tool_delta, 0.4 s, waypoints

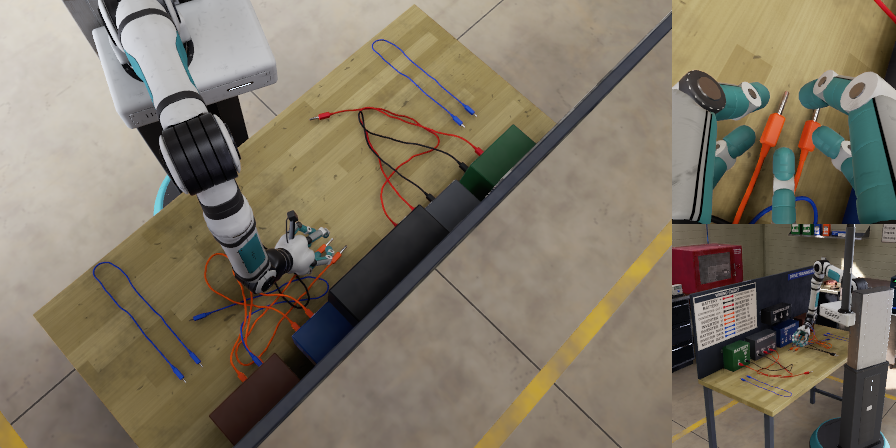R 2 1291 365, 52 71 47, 47 22 -86, 46, tips 0 -30 147, 29 -10 147, 18 25 147, -18 25 147, -29 -10 147. Base. Camera 1351, 4 95 31, 100 -4 0

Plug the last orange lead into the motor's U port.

R493513523501500499500t500500500i500500500m500500500r500500500l500500500 B500500500
